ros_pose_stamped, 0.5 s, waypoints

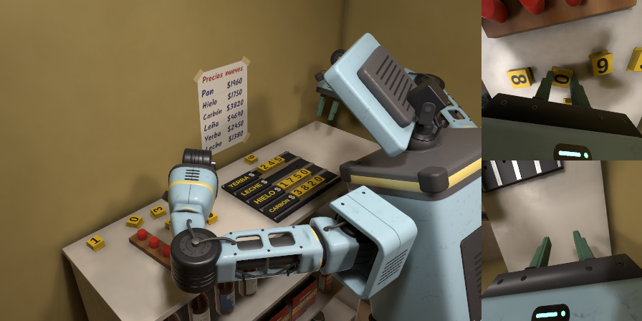R 614 -253 114, -5 34 -94, 99 13 0, 44. L 447 421 22, 1 12 -99, 99 -16 0, 33. Base. Camera -335 820 766, 70 -50 -52, -59 -81 -1
right_pose: {position: {x: 0.6140, y: -0.2531, z: 0.1137}, orientation: {x: -0.651, y: -0.739, z: -0.113, w: 0.130}}
right_gripper: {position: 0.0438}
left_pose: {position: {x: 0.4475, y: 0.4214, z: 0.0216}, orientation: {x: -0.761, y: -0.646, z: -0.043, w: 0.039}}
left_gripper: {position: 0.0329}
base: {forward: 0.0000, left: 0.0000, turn_left: 0.000}

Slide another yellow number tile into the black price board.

left_pose: {position: {x: 0.4515, y: 0.4083, z: 0.0512}, orientation: {x: -0.791, y: -0.609, z: -0.041, w: 0.036}}
left_gripper: {position: 0.0237}
base: {forward: 0.0000, left: 0.0001, turn_left: 0.000}
